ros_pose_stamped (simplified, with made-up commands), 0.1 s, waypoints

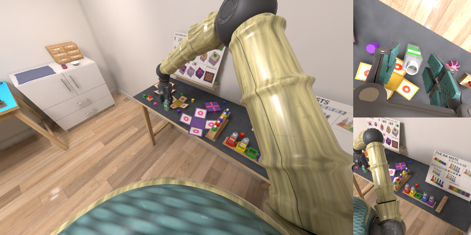R 766 228 81, 0 0 -100, 28 96 0, 54. Camera 129 17 623, 67 14 -73, 21 -98 0
pose: {position: {x: 0.7662, y: 0.2283, z: 0.0809}, orientation: {x: 0.140, y: 0.990, z: 0.000, w: 0.001}}
gripper: {position: 0.0544}

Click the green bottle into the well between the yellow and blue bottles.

pose: {position: {x: 0.7662, y: 0.2292, z: 0.0688}, orientation: {x: 0.144, y: 0.990, z: 0.000, w: 0.002}}
